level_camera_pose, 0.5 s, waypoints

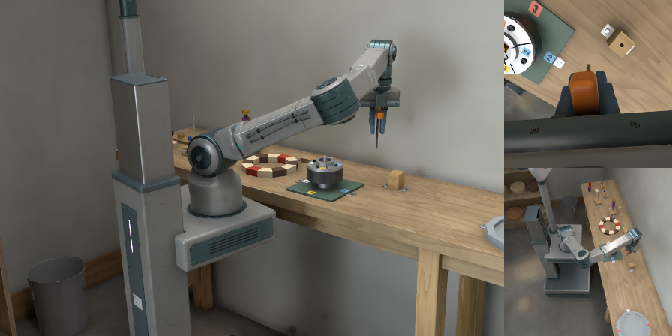R 344 535 1884, -3 100 0, 100 3 1, 17. Base. Camera 720, -1 32 95, 100 4 0
R586634721497600500600503501017 B500500500

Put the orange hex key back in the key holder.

R601642722498600500568502573000
